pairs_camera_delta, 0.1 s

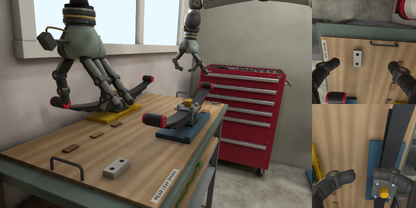R 140 -155 1088, -11 97 22, 95 17 -27, 24, tips 0 -22 129, 23 96 135, 0 20 131, -23 102 129. L -152 -8 472, -5 97 25, -91 -15 39, 78, tips 0 49 145, 23 -103 129, 0 -47 147, -23 -100 131. Base. Camera 343, 5 -96 -26

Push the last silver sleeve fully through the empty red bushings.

R: position x=+13 y=-8 z=+29 rotation rx=+1.4 ry=+6.1 rz=-1.9 grip=+1 thumb thumb_x=+0 thumb_y=+0 thumb_z=+0 index index_x=+0 index_y=+4 index_z=-3 middle middle_x=+0 middle_y=+0 middle_z=+0 ring ring_x=+0 ring_y=+0 ring_z=+0 | L: position x=+0 y=+0 z=+0 grip=+1 thumb thumb_x=+0 thumb_y=+1 thumb_z=+0 index index_x=+0 index_y=+1 index_z=+0 middle middle_x=+0 middle_y=+0 middle_z=+0 ring ring_x=+0 ring_y=-3 ring_z=-3 | base forward=+0 left=+0 turn_left=+0.0
